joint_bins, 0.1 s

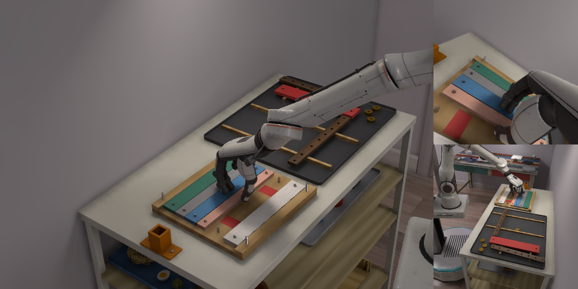R joints -10 5 118 -49 33 54, 629 46 50, 3 0 -100, 93 -35 3, 37, tips 21 37 177, 34 96 178, 9 96 178, -14 57 94, -31 56 84. Torso joints 378. Base. Camera 121 1349 1132, 33 -77 -55, -93 -37 -4

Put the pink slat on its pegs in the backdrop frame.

129 125 126 134 132 118 114 128 125 128 128 131 128 128 131 128 128 128 128 129 127 128 128 128 128 128
